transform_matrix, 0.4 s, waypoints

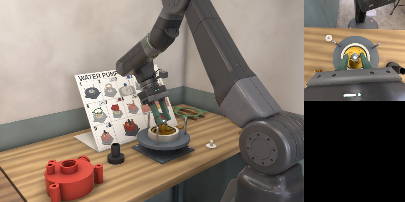R 454 -270 121, -50 12 -86, 23 97 0, 37. Base. Camera 36 652 484, 43 -86 -28, -89 -46 1
matrix: -0.833 0.235 -0.500 0.454 0.200 0.972 0.122 -0.270 0.515 0.001 -0.857 0.121; gripper: 0.037
base: 0.000 0.000 0.000

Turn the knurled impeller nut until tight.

matrix: -0.936 -0.161 -0.312 0.454 -0.190 0.980 0.065 -0.269 0.295 0.121 -0.948 0.124
